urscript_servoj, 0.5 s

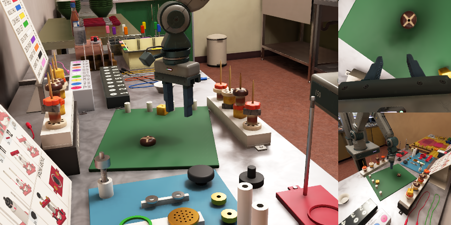R joints -11 39 -6 97 6 46 -38, 594 65 89, -1 0 -100, 65 -76 -1, 52. Torso joints 489. Base. Camera 690 975 422, -7 -93 -35, -99 10 -5
servoj([-0.1985, 0.6747, -0.1130, 1.6843, 0.1073, 0.7985, -0.6702])
rq_move(135)
set_torso([0.489])
set_base([0.000, 0.000, 0.0000])

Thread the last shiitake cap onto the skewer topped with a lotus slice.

servoj([-0.1737, 0.8954, -0.0736, 1.3338, 0.0759, 0.9170, -0.7437])
set_base([0.000, 0.000, -0.0002])
